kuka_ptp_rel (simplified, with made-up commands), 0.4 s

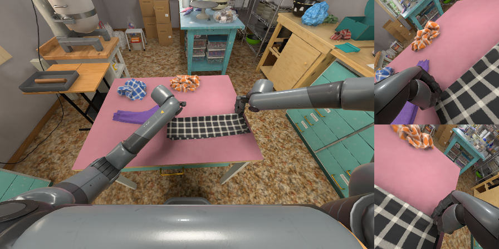R joints 88 70 -119 99 67 -32 63, 611 -303 144, -21 -1 -98, 98 0 -21, 0, tips 17 50 119, 24 56 124, 6 58 124, -13 53 121. L joints 27 19 -35 98 15 -90 44, 573 86 142, -22 0 -98, -98 -1 22, 0, tips 16 -45 121, 24 -56 124, 6 -56 124, -13 -51 121. Torso joints 640. Base. Head 0 54. Camera 123 0 701, 58 0 -81, 0 -100 0

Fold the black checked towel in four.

R: PTP_REL {A1 1.97, A2 0.02, A3 -1.72, A4 0.44, A5 1.06, A6 0.36, A7 -0.09}
R: GRIP(19.1)
R: SET_thumb({thumb_x -3.6, thumb_y -36.1, thumb_z 12.4})
R: SET_index({index_x 1.6, index_y 21.9, index_z 7.3})
R: SET_middle({middle_x 0.0, middle_y 12.9, middle_z 4.0})
R: SET_ring({ring_x -1.1, ring_y 8.5, ring_z -0.1})
L: PTP_REL {A1 0.35, A2 -0.03, A3 0.29, A4 0.47, A5 0.22, A6 -0.83, A7 -0.06}
L: GRIP(17.6)
L: SET_thumb({thumb_x -3.3, thumb_y 38.6, thumb_z 14.4})
L: SET_index({index_x 2.0, index_y -23.2, index_z 7.6})
L: SET_middle({middle_x 0.0, middle_y -16.1, middle_z 4.3})
L: SET_ring({ring_x -0.8, ring_y -11.3, ring_z -0.1})
